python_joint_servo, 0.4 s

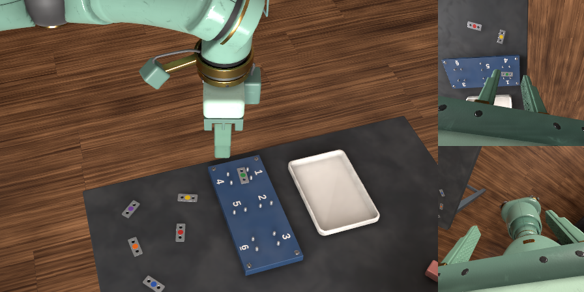R joints 128 7 -89 90 -100 114 -133, 410 35 276, 0 0 -100, 0 -100 0, 110. L joints 55 67 -28 88 126 -139 91, 472 506 97, -2 -1 -100, -48 88 0, 36. Torso joints 277. Camera 725 44 695, -32 57 -76, 88 48 -1
right.servo_j([2.235, 0.115, -1.559, 1.579, -1.744, 1.998, -2.321])
right.gripper.move(0.110)
left.servo_j([0.958, 1.164, -0.493, 1.528, 2.196, -2.426, 1.589])
left.gripper.move(0.036)
torso.move(0.277)

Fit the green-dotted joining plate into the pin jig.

right.servo_j([2.231, 0.115, -1.560, 1.581, -1.744, 1.995, -2.320])
left.servo_j([0.899, 1.032, -0.425, 1.373, 1.953, -2.329, 1.596])
torso.move(0.278)
